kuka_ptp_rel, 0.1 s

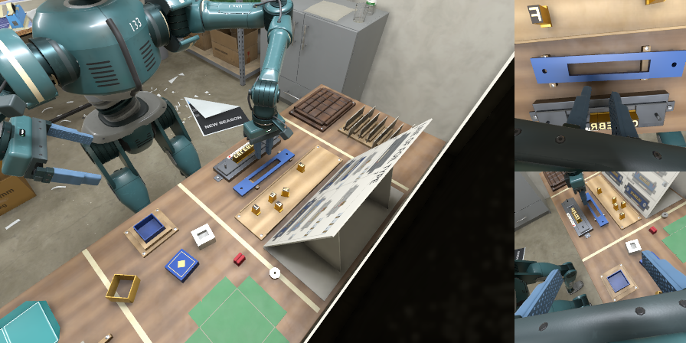R joints 31 64 2 126 -69 87 -20, 364 -221 1140, 24 70 -68, 94 -33 0, 110. L joints 95 42 -108 102 -89 75 41, 457 184 919, -1 -1 -100, -31 -95 1, 26. Torso joints 414. Base. Camera 855 -267 1534, -44 47 -76, 73 69 0

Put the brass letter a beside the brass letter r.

R: PTP_REL {A1 -0.23, A2 0.01, A3 0.17, A4 0.11, A5 -0.03, A6 -0.05, A7 -0.02}
L: PTP_REL {A1 -0.22, A2 -1.34, A3 0.05, A4 -2.28, A5 0.52, A6 -0.17, A7 8.39}
